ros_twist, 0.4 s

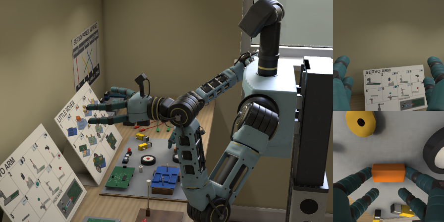R 397 -353 32, 33 -7 -94, 22 98 0, 43, tips 19 -29 131, 19 30 131, -19 23 130, -19 -23 130. L 470 372 486, 98 -19 -7, -19 -98 3, 112, tips 19 66 131, 19 -66 131, -19 -66 131, -19 66 131. Base. Camera 81 1598 980, 17 -91 -37, -98 -18 0

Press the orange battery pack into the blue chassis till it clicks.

right_twist: {linear: {x: 0.000, y: 0.000, z: 0.000}, angular: {x: 0.00, y: 0.00, z: 0.00}}
right_gripper: {position: 0.026}
right_thumb: {thumb_x: 0.000, thumb_y: 0.032, thumb_z: -0.012}
right_index: {index_x: 0.000, index_y: -0.042, index_z: -0.023}
right_middle: {middle_x: 0.000, middle_y: -0.031, middle_z: -0.013}
right_ring: {ring_x: 0.000, ring_y: 0.031, ring_z: -0.013}
left_twist: {linear: {x: 0.000, y: 0.000, z: 0.000}, angular: {x: 0.00, y: 0.00, z: 0.00}}
left_gripper: {position: 0.112}
left_thumb: {thumb_x: 0.000, thumb_y: 0.000, thumb_z: 0.000}
left_index: {index_x: 0.000, index_y: 0.000, index_z: 0.000}
left_middle: {middle_x: 0.000, middle_y: 0.000, middle_z: 0.000}
left_ring: {ring_x: 0.000, ring_y: 0.000, ring_z: 0.000}
cmd_vel: {linear: {x: 0.000, y: 0.000}, angular: {z: 0.000}}
